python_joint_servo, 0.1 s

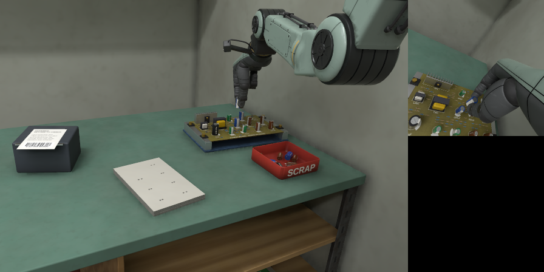R joints 11 21 76 -2 -59 4, 729 -113 894, 4 1 -100, 97 -26 4, 2, tips 20 41 148, 22 70 150, 8 54 76, -14 52 68. Torso joints 761. Camera -141 365 1177, 85 -36 -38, -37 -93 5
arm.servo_j([0.194, 0.371, 1.333, -0.034, -1.023, 0.078])
arm.gripper.move(0.002)
arm.move_thumb(0.020, 0.041, 0.148)
arm.move_index(0.022, 0.070, 0.150)
arm.move_middle(0.008, 0.054, 0.076)
arm.move_ring(-0.014, 0.052, 0.068)
torso.move(0.761)

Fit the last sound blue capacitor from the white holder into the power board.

arm.servo_j([0.176, 0.443, 1.217, -0.244, -1.012, 0.388])
arm.gripper.move(0.001)
arm.move_thumb(0.022, 0.053, 0.145)
arm.move_index(0.024, 0.057, 0.146)
arm.move_middle(0.008, 0.053, 0.076)
arm.move_ring(-0.013, 0.051, 0.068)
